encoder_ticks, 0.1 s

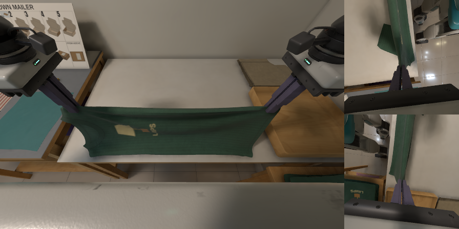R joints 117 68 -103 120 -75 95 -38, 371 -298 1006, 0 0 -100, 100 0 0, 4. L joints 98 69 -82 120 -79 102 -37, 370 298 1005, 0 -1 -100, -100 0 0, 4. Torso joints 352. Base. Head 0 56. Camera 141 0 1308, 56 0 -83, 0 -100 0
3377,2819,874,3417,1189,3133,1618,4,3168,2828,1113,3418,1151,3206,1631,4,352,0,0,2048,2049,2686

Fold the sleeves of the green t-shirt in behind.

3359,2807,868,3399,1173,3116,1608,5,3181,2817,1073,3399,1136,3180,1617,0,352,0,0,2048,2050,2685
